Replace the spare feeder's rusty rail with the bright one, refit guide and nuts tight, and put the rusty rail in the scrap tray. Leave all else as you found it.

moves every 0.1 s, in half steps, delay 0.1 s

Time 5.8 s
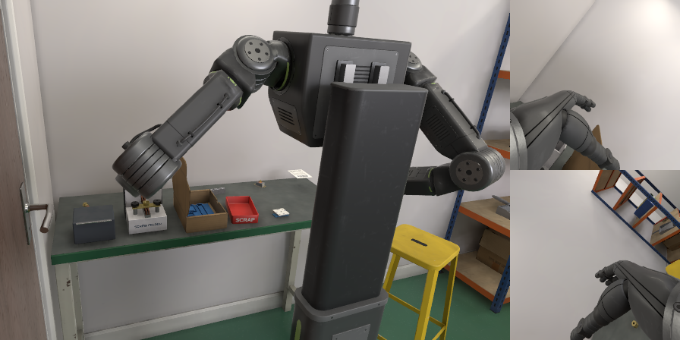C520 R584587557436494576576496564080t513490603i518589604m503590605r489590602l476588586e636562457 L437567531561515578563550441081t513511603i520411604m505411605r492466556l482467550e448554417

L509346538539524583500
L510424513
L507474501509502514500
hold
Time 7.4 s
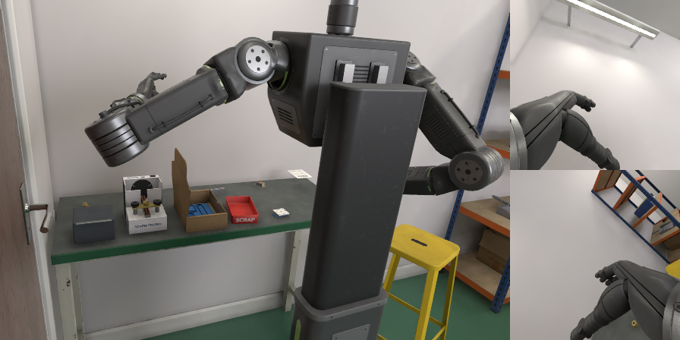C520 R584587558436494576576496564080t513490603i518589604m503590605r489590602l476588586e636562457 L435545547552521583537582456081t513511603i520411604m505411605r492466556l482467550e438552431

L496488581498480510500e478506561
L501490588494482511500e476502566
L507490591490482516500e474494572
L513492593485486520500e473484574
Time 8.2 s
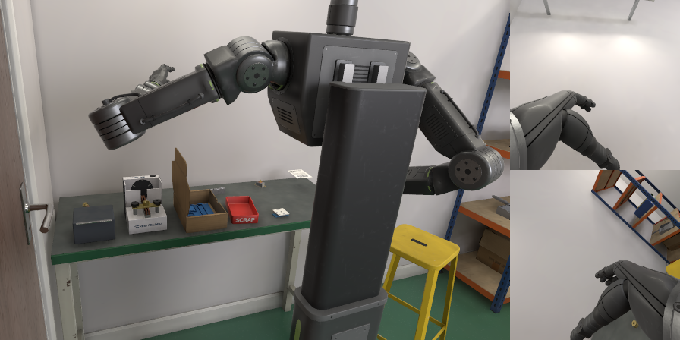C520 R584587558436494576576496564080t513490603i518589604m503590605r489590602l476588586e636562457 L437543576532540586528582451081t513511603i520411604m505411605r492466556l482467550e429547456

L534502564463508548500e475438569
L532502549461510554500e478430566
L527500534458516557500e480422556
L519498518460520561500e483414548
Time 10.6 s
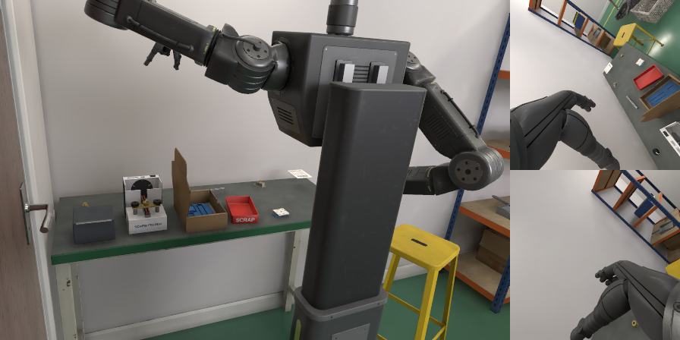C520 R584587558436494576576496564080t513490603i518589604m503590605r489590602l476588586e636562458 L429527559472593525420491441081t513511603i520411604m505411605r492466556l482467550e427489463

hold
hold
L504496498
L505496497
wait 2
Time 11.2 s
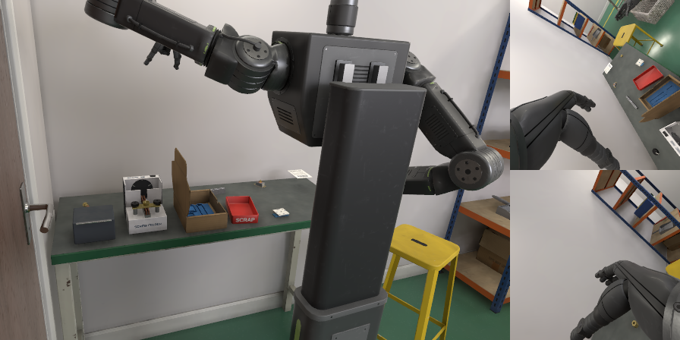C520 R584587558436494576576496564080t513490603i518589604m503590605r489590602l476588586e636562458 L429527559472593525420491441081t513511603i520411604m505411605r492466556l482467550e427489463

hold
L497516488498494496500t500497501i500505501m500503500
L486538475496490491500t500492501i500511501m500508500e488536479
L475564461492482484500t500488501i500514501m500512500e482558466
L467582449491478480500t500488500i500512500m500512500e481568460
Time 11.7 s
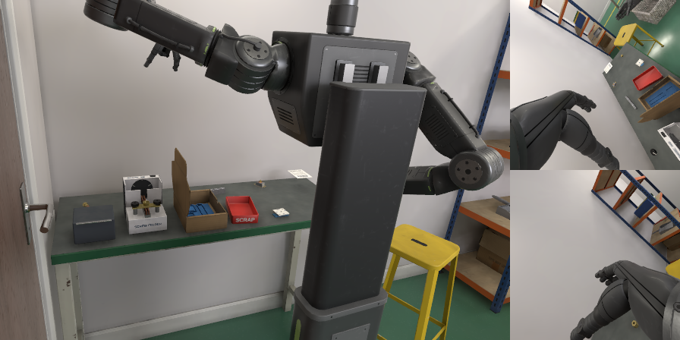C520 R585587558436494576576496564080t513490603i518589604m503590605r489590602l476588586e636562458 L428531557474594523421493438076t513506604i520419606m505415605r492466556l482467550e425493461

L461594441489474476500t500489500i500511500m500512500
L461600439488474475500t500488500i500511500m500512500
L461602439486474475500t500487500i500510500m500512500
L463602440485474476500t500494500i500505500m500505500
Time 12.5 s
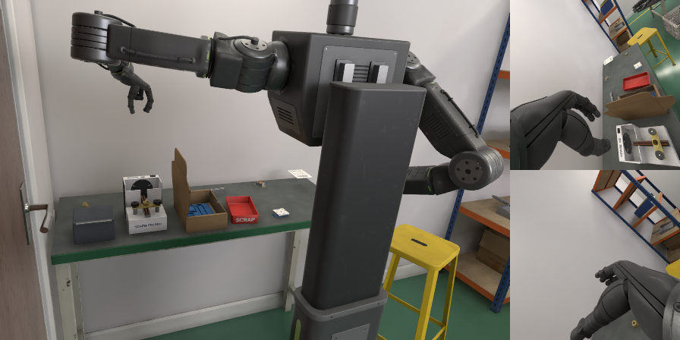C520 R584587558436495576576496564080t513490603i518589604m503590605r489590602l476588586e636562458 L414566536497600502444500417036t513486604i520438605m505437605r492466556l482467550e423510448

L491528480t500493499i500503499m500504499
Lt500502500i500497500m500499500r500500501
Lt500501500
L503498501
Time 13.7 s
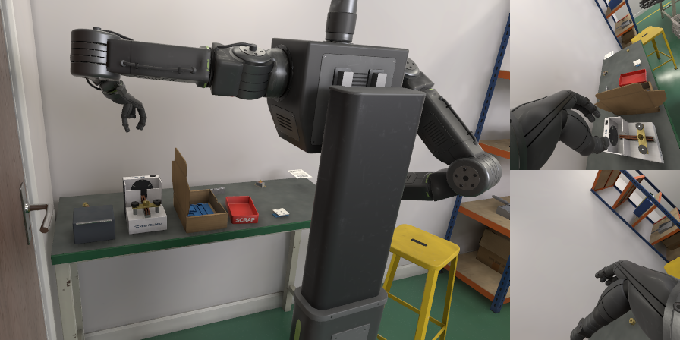C520 R584594558436494576576496564080t513490603i518589604m503590605r489590602l476588586e636568458 L413576533500600500447500415033t513483604i520438605m505437605r492466556l482467550e423518447

R502564499e500556504 L503560501e499554503
R502556499e499552503 L502554499e500552500
R502550499e500550500 L502548499e500548500
R502550499e500550500 L504548498e500550500
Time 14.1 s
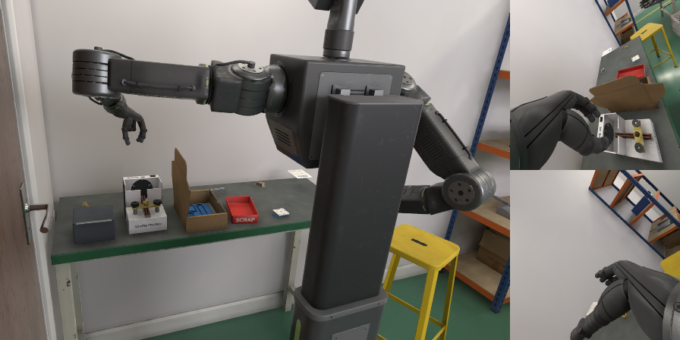C520 R584605558436494576576496564080t513490603i518589604m503590605r489590602l476588586e636578458 L413587533500600500447500415033t513483604i520438605m505437605r492466556l482467550e423527447

R502548499e500550500 L504548498e500550500
R502550499e500550500 L504548500e500550500
R503550501e499550498 L503548501e500550500
R503548501e499550498 L503546501e500550500
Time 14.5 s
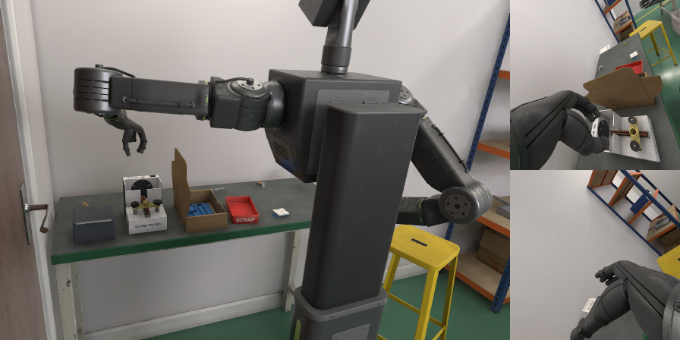C520 R584614558436494576576496564080t513490603i518589604m503590605r489590602l476588586e636586458 L413596533500600500447500415033t513483604i520438605m505437605r492466556l482467550e423536447

R503550501e500550500 L502548499e500552500
R504548498e502548499 L502546499e500550500
R504550498e502550499 L502548499e500550500
R502552499e500552500 L502552499e500552500
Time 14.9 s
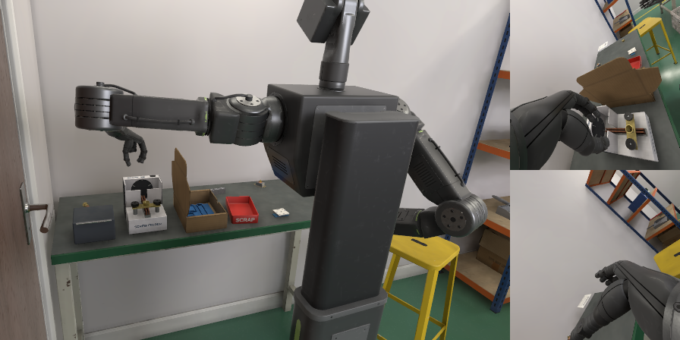C520 R584621558436494576576496564080t513490603i518589604m503590605r489590602l476588586e636595458 L413604533500600500447500415033t513483604i520438605m505437605r492466556l482467550e423544447

R502552499e500552500 L503550501e500552500
R502550499e500552500 L504548500e500552500
R502550499e499552498 L503548501e500552500
R503552501e500554500 L504550498e500554500
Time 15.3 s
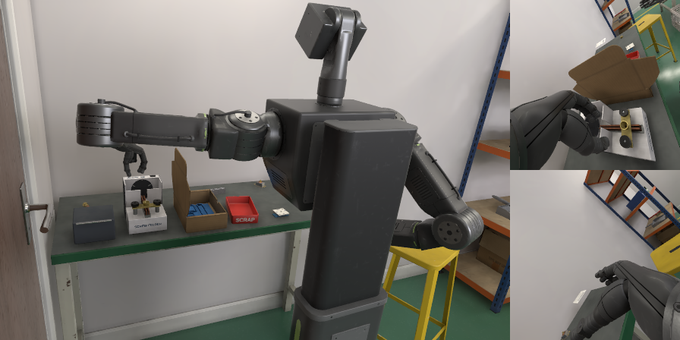C520 R584630558436494576576496564080t513490603i518589604m503590605r489590602l476588586e636604458 L413612534500600500447500415033t513483604i520438605m505437605r492466556l482467550e423553447

R503554501e500554500 L502552499e500554500
R503548501e501552497 L502546499e500552500
R502538499e500546496 L502536499e499548498
R502524499e500530496 L502522499e501534497
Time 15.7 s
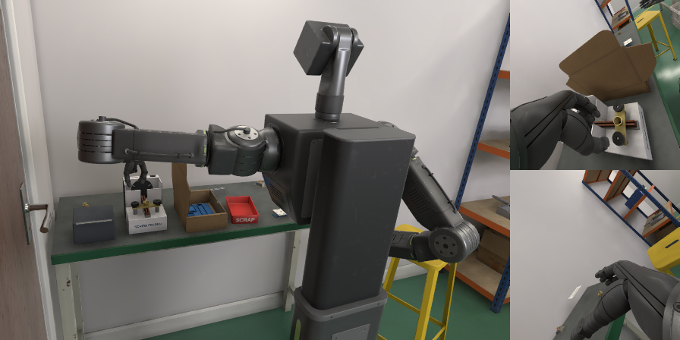C520 R584639558435495576576496564080t513490603i518589604m503590605r489590602l476588586e636613458 L413621533500600500447500415033t513483604i520438605m505437605r492466556l482467550e423562447

hold
hold
hold
hold
L500520500498490501500t500499500
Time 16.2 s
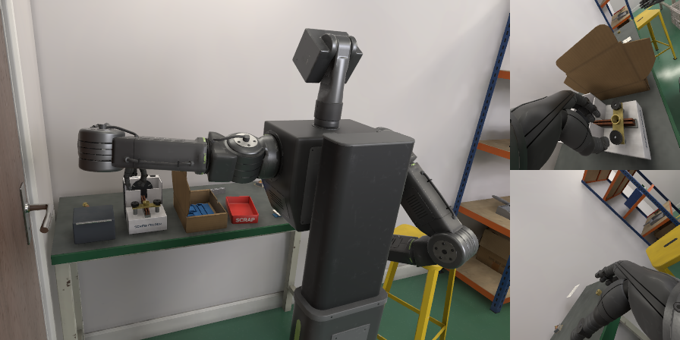C520 R584640558436494576576496564080t513490603i518589604m503590605r489590602l476588586e636615458 L413622533500600500447500415033t513483604i520438605m505437605r492466556l482467550e423564447

L496540502498482501500t500497500i500501500m500501500r500500499
L496558502498482501500t501484497i500507499m500507499r500500498l500500499
L498562501500488500500t500499500i500501500m500501500r500500499l500500501
L500554500t501486497i499507499m500507499r500500499l500500499
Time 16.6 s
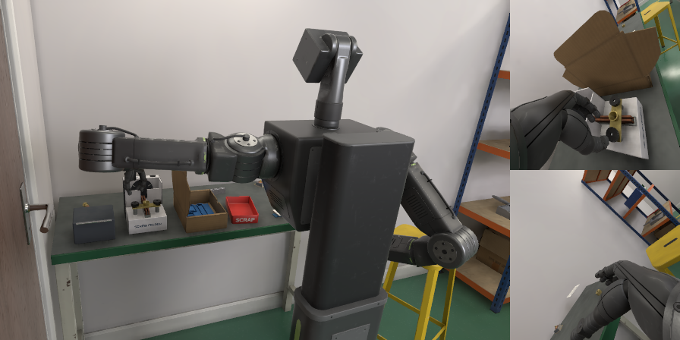C520 R584640558436494576576496564080t513490603i518589604m503590605r489590602l476588586e636615458 L412630534500600499455499411020t513474603i520442605m505441604r492466555l482467549e423566448

L502544499t499507502i500499501m500499501r500500501l500500501
L503532501t500505501
L503524501
L503514501t500504500
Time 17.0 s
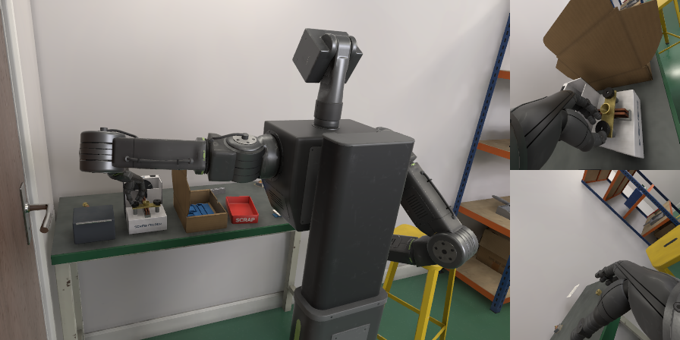C520 R584640558436495576576496564080t513490603i518589604m503590605r489590602l476588586e636615458 L412637534500600499455500411025t513478604i520441605m505441605r492466555l482467550e423567450

hold
hold
hold
L504498498500498500500t500497500i500503500m500503500
L504498500500496500500t500495500i500506500m500505500
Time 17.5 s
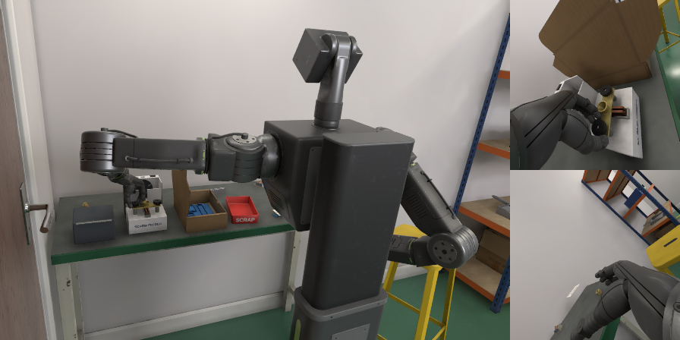C520 R584640558436494576576496564080t513490603i518589604m503590605r489590602l476588586e636615458 L412638534500600500456500410028t513481604i520441606m505441605r492466556l482467550e423567450

L503498501500492500500m500505500
L503498501500482500500t500501500i500503500
L502500499498454501500t501493499i500502499m500502499r500500499l500500499
L502500499498424501500t502482494i499507497m500507496r500500498l501500498
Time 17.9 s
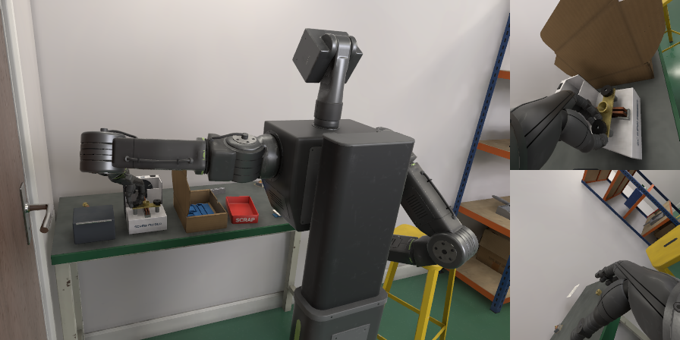C520 R584640558436494576576496564080t513490603i518589604m503590605r489590602l476588586e636615458 L412638534500600499466499406021t513479604i520446606m505445605r492466555l482467550e423567448

L504500498500402500500t503472489i498512495m499511494
L504498500503394501500i498513495m499513494r500500497l501500498e509512467
L503498501503398501500t503474489i498514495m499514494l501500498
L501496502503426501500t504475490r500500498
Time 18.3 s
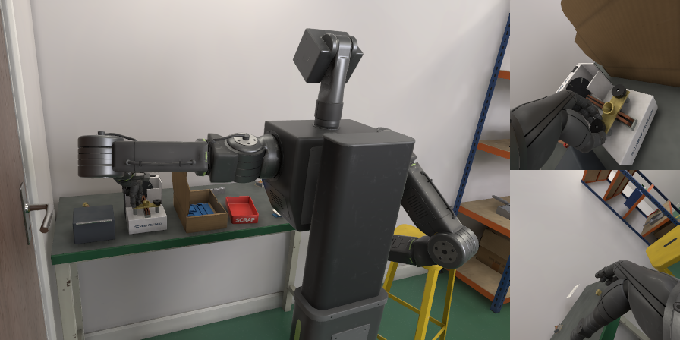C520 R584640558436494576576496564080t513490603i518589604m503590605r489590602l476588586e636615457 L413638534500600498516498401016t512474603i520447604m505445604r492466553l483467548e424569442

Li498513496r500500498l500500498
Lr500500498l500500498
Lt503481493i498509497m500510496r500500498
Lt503483495i499508498m500509497r500500498l500500498
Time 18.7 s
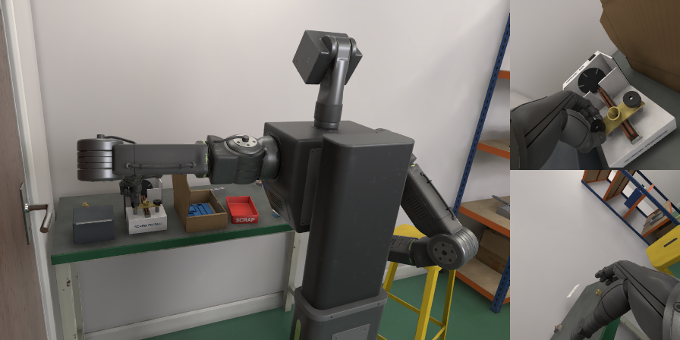C520 R584640558436494576576496564080t513490603i518589604m503590605r489590602l476588586e636615457 L412638534501600500540499408017t512475604i520447605m505445605r492467550l482467545e424569442

Lt503484495i499507498r500500498
Lt503485495r500499498l500499499
L500498500m499508497l500499499
L500496500t502486496i499507498
Lr499499499l500499499
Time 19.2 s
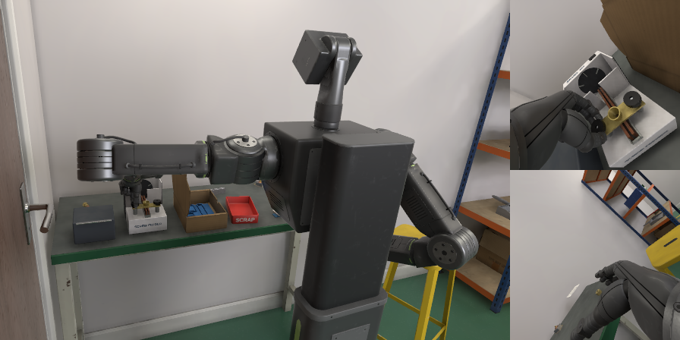C520 R584640558436494576576496564080t513490603i518589604m503590605r489590602l476588586e636615457 L412638534501600500540499408017t513476604i520447605m505446605r492466548l482466544e424569442

Lt502484495
Lt502483494i498508497m500509496
Lt502480493i498509497r500499499l500499500
Lt503478492i498510496m500510495
L500498500500478500500t503476491i498512496m500512495
L500498500500436500500t503474490i498513496m500513495r500499500
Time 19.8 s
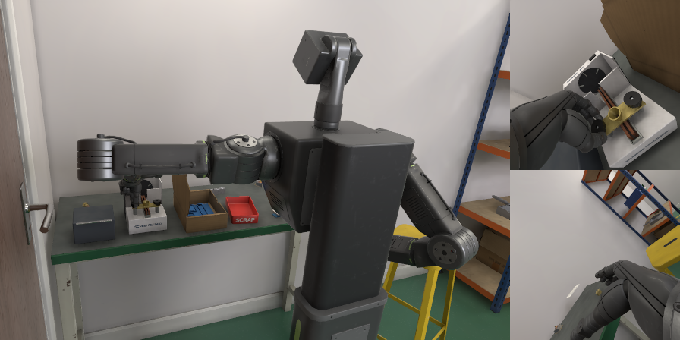C520 R584640558436494576576496564080t513490603i518589604m503590605r489590602l476588586e636615457 L412638534501600499540499408017t513476604i520447605m505446605r492464547l482465543e424569442

L503498501500398500500
L501498502501378502500t502475491
L501498502501376502500t502478492i498511496m499511496
L500498500501382502500t502481494i498509497m499509497
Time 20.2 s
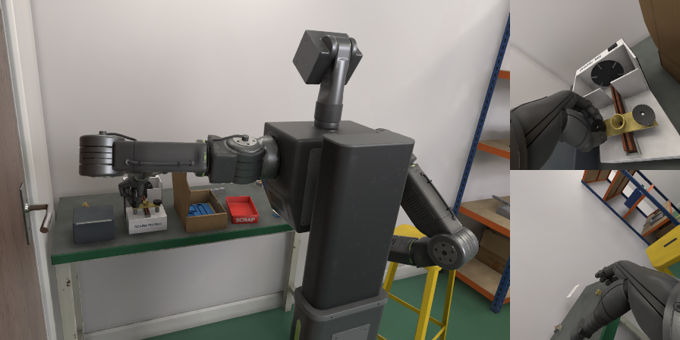C520 R584640558436494576576496564080t513490603i518589604m503590605r489590602l476588586e636615457 L412638534501600500583499444016t513476604i520448605m506446605r492464547l482465543e422568452

R502500499 L505500502500388500500t502484495i499507497m499507497e501466610
L504500500497386499500t502487496i499505498m499506497e513422637
L502498499498390501500t502489497i499504499m499505498e527400644
L499496498497420504500t504489497i499506499m499509497e528424608
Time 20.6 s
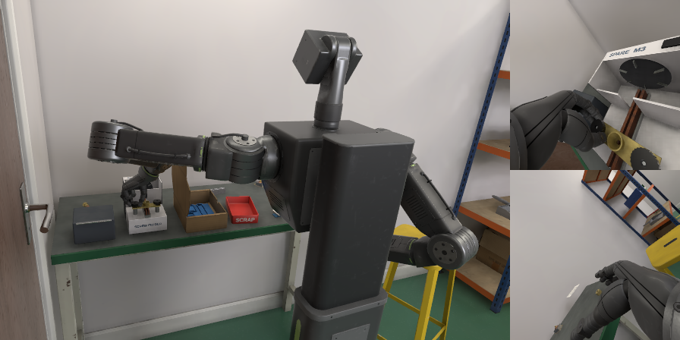C520 R584640558436494576576496564080t513490603i518589604m503590605r489590602l476588586e636615457 L412638534501600501599498517017t511475604i520447605m506444605r492464547l482465543e424558472

L499496498499456503500t505482494i498510497m499512495
L501496497t505479493i498511496m499513495
Li498511496
Lt504480493
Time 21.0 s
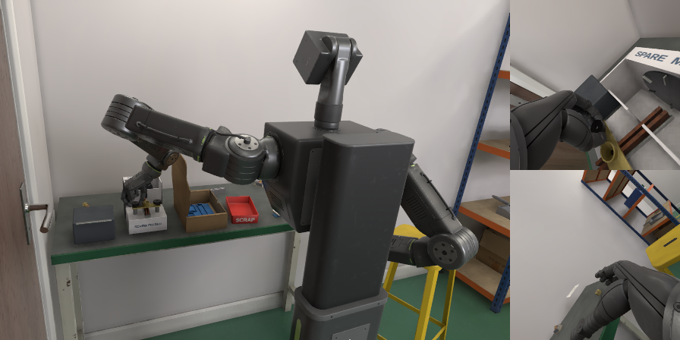C520 R584640558436495576576496564080t513490603i518589604m503590605r489590602l476588586e636615457 L412638534500600501594500535016t513476604i520448605m505446605r492464547l482465543e426554479

L504496498499504498500t502486496i499507498m500507497
L504496498499514498500t500496499i500502499m500502499
L502492499500532500500t499500500i500499500m500499500
L502488499500566500500t499501500i500499500m500498500
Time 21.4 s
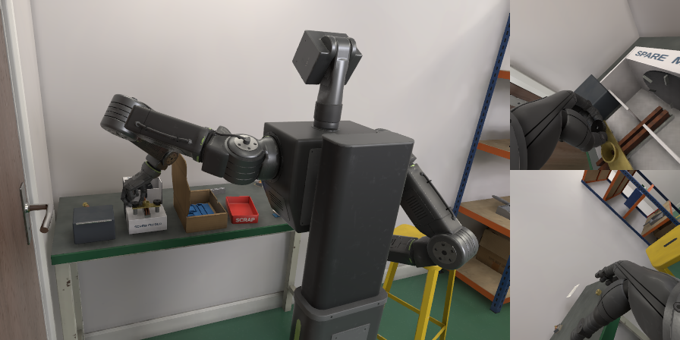C520 R584640558436495576576496564080t513490603i518589604m503590605r489590602l476588586e636615457 L412638534501600500596499528019t513477605i520446605m504445605r492464547l482465543e425554477

L502482499500600500500t499502500i500499500m500498500e479534388
L504478498500622500500t499502500i500498500m500497500e480566357
L502478495502630499500t500503500i500496500m500496500e490582346
Re500500500 L498484496503630501500e506576361
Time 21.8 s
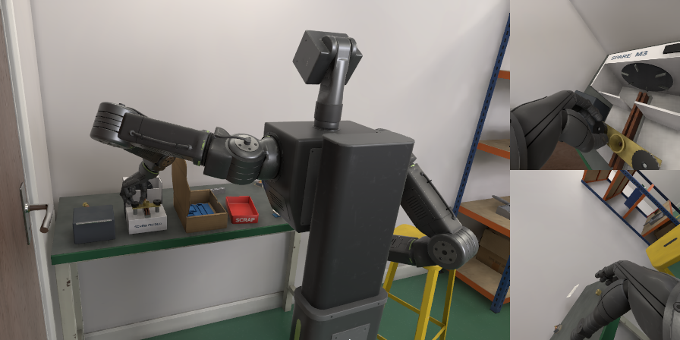C520 R584640558435494576576496564080t513490603i518589604m503590605r489590602l476588586e636615457 L412635534502600499594498465024t513479605i520444605m504442605r492464547l482465543e422562457

L498490496503630501500i500496500m501499500r500502502l501502502
L498496496503630501500i500498500m501500500r500501503l500501502
L498496496503628501500r500502506l500502504
L499498498503624501500r500500504
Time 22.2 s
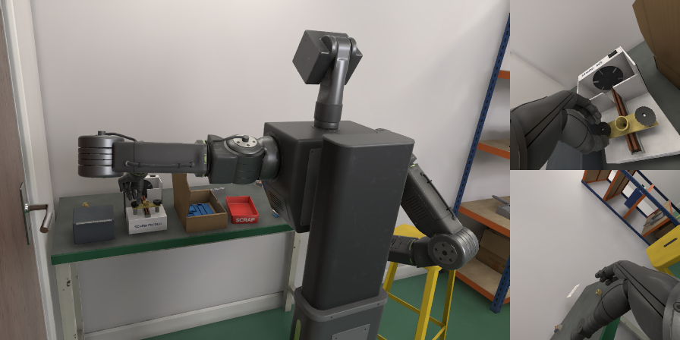C520 R584640558436494576576496564080t513490603i518589604m503590605r489590602l476588586e636615457 L412634533501600498543497410028t513481605i520441605m505441605r492465550l482466545e424569441

L498496501504620500500l500500502
L498498501504622498500r500500502l500500501
L499496503504626498500l501500501
L502496504504630498500r500500502
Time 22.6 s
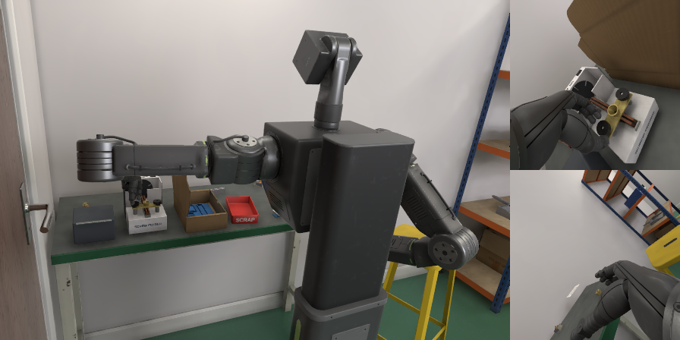C520 R584640558436494576576496564080t513490603i518589604m503590605r489590602l476588586e636615457 L412634533500600498472498404028t513481605i520441605m505441605r492466554l482467548e423568445

L504496505504632498500l500500501
L504500505502632499500r500500501l500500501e492502614
L504506503502632499500l500500501
Re500500500 L505514502500608500500r500501501l500500501e508496616
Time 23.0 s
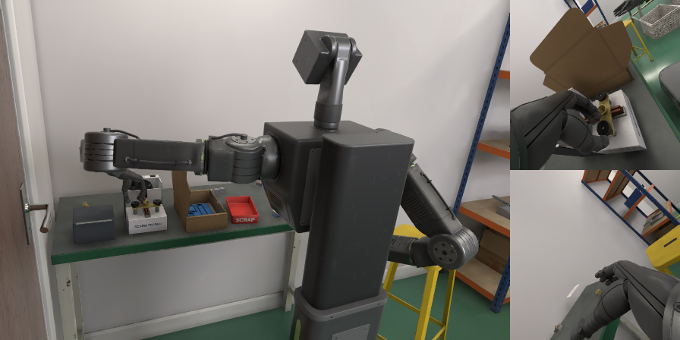C520 R584640558436495576576496564080t513490603i518589604m503590605r489590602l476588586e636615457 L412635534499600500413500451028t513481605i520441605m505441605r492466555l482467549e422569463

Re499500498 L504524500499578498500e512484596
L502518499498544501500l500500501e512478563
Le507484534
Lm500497501
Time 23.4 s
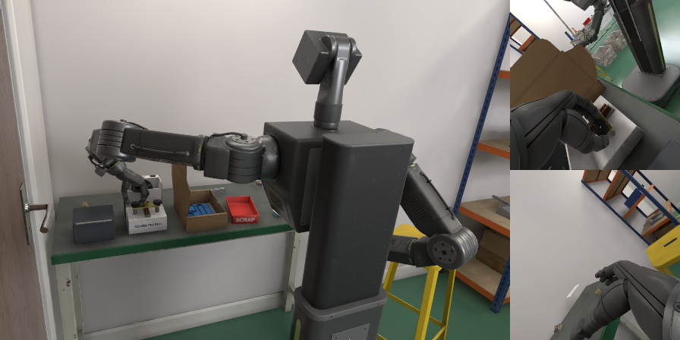C520 R585640558436495576576496564080t513490603i518589604m503590605r489590602l476588586e636615457 L412637534500600501401501485027t513481605i520441605m505444604r492466556l482467550e424566476

Lm500496501
hold
L503504496t500497500i500502500m501498502
L505504496499498503500t500494500i500506500m501502501
L505504496499496503500m500503501
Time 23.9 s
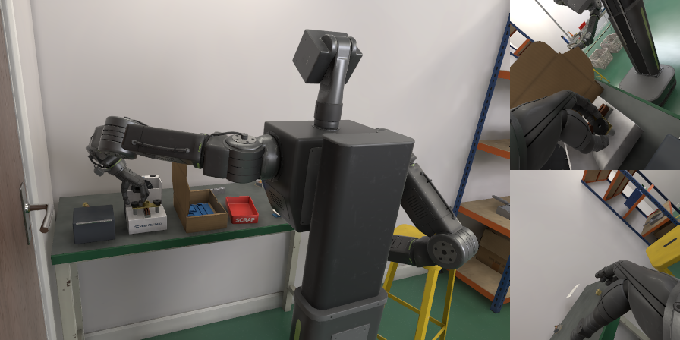C520 R584640558436494576576496564080t513490603i518589604m503590605r489590602l476588586e636615457 L412637534500600500401500485023t513479605i520443606m505445605r492466556l482467550e424566476

L505504496499492503500t500496499i500502499m500499500e496506486
L503504496498484501500t501487496i499505498m500503499r500500498l501500499
L503504496498452501500t503477492i498509497m500507497l501500498
L503504496498412501500t504471488i498513496m499511496r500500497e489512406
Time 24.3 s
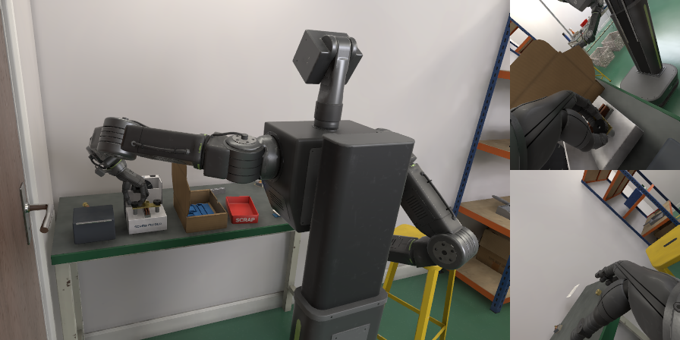C520 R584640558436495576576496564080t513490603i518589604m503590605r489590602l476588586e636615457 L412638534500600500403500475017t512476604i520446605m505447604r492466554l482467549e423567473

L503502496498378501500l500500498
L503500496498364501500t505472488i499513496m499511496r500500498l500500498
L503500496501364502500r500500498
L503502496501368502500t506475490r500500498l501500498
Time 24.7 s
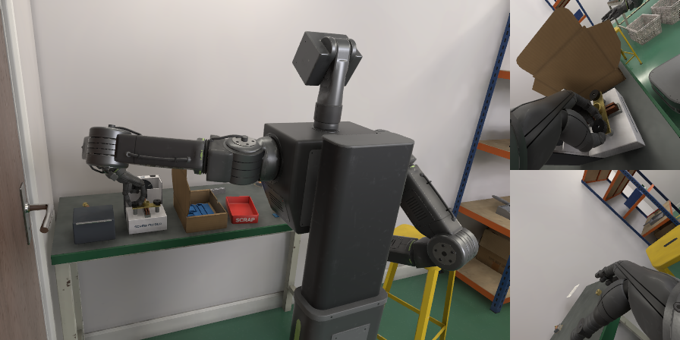C520 R584640558436494576576496564080t513490603i518589604m503590605r489590602l476588586e636616457 L412638534500600498437498423016t511475604i520446605m504447604r492467552l482467547e422568453

L504502498503374501500t506477491i498512496m500510496r500500498
L506502499502380499500t505480492i497511496r500500498l500500498
L506500499504384500500t504482494i498510497m501508497r500500498
L506502499503384501500t504483494r500499498l500500498
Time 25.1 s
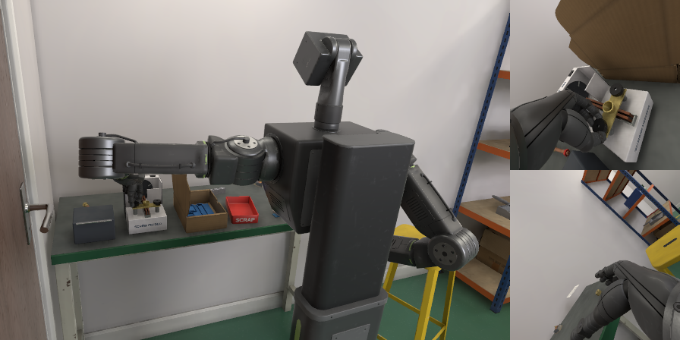C520 R585640558436494576576496564080t513490603i518589604m503590605r489590602l476588586e636616457 L412638533500600497514497401016t512474604i520445605m504447604r492467550l482467545e424569442

L504500500503378501500i499510497l500499499
L505500502503370501500r500499499l500499499
Re500498500 L504500503504366503500r500499499e488500569
L504500503504372503500t504482494i498511497m499509497l500499499
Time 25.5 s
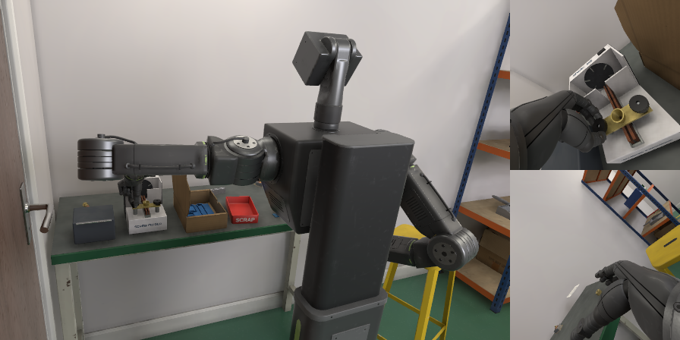C520 R584640558436494576576496564080t513490603i518589604m503590605r489590602l476588586e636616457 L412638533502600498570497429016t512475604i520445605m506446604r492466548l482466544e423569447

L504500503502384504500t504480493e491498590
Re502498504 L506502504501392502500r499499499e498462609
L506502504500394500500t503480493e509420628
L504500503501392502500t503481494e524398641
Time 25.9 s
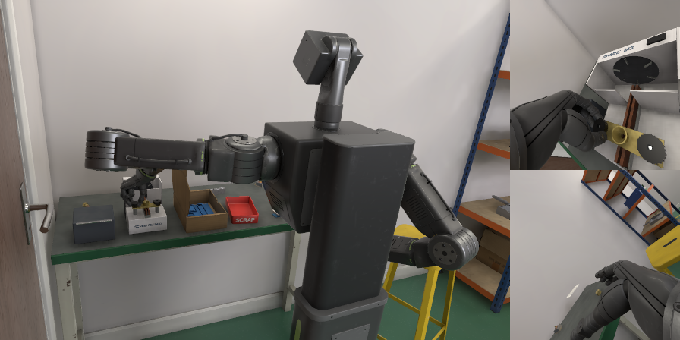C520 R584640557436494576576496564080t513490603i518589604m503590605r489590602l476588586e636615457 L412638533502600500599498490016t513475604i520445605m505447604r492465547l482465543e422564464

L498498501500414504500e528416613
L498498501500448504500
hold
Lt504483494i498509497m500507497r500499500
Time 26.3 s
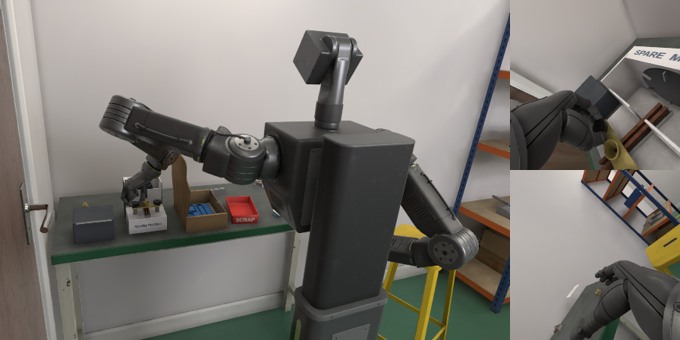C520 R585640558436494576576496564080t513490603i518589604m503590605r489590602l476588586e636615457 L412638533500600500594500534016t512475604i520446605m505447604r491464547l482465543e426553478

hold
L501500502t504485495i499507498m500505498
L501500502500508500500t501493498i500503499m500502499
L501498502500520500500t499500500i501500500m500499500r500501500
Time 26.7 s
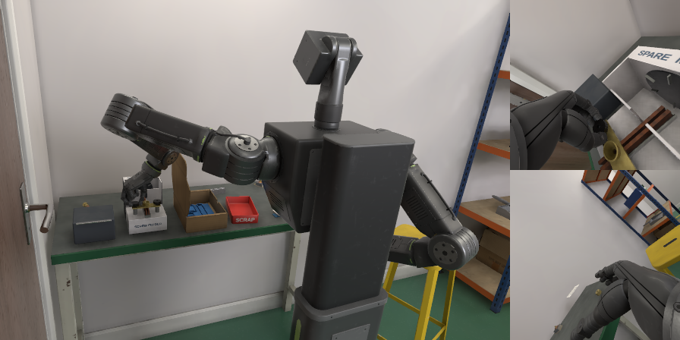C520 R585640558436494576576496564080t513490603i518589604m503590605r489590602l476588586e636615457 L412638533500600500594500534017t513476604i520446605m505448604r491464547l482465543e426553478

L500492500500552500500t500501500i500499500m500499500
L501486502502588499500t500501500i500498500m500498500e480526406
L502482499502616499500t500501500i500498500m500498500e477558361
L502478499502628499500t500503500i500496500m500497500e485580344
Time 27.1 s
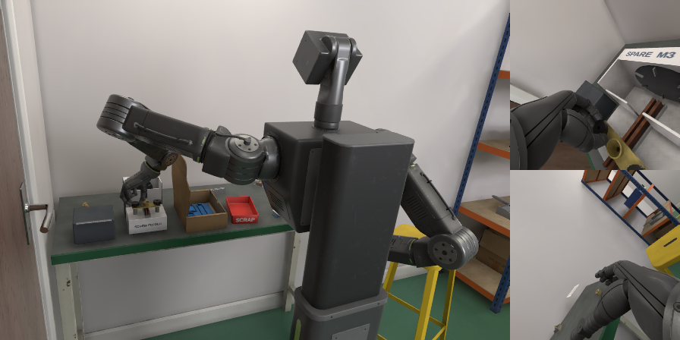C520 R584640558435495576576496564080t513490603i518589604m503590605r489590602l476588586e636615457 L412636534502600500600498492022t512478604i520444605m505444605r491465547l482465543e423557466

L500482496503630501500i500498500m500497500e498580353
L498488496503630501500i500498500r500500501l500500502e510560379
L498494496503630501500r500501505l500501503
L499496498503628501500l500502505
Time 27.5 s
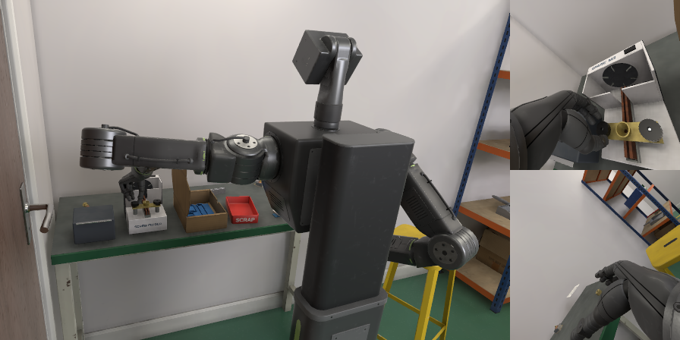C520 R584640558436494576576496564080t513490603i518589604m503590605r489590602l476588586e636615457 L412634533501600498565498424027t512481605i520441605m505442605r491465549l482465544e424568444

L500498500502626499500m501499501r500501503
L500498500502622499500r500500502l500500503
L499498503504622498500r500500502l501500501
L499496503504624498500l501500501
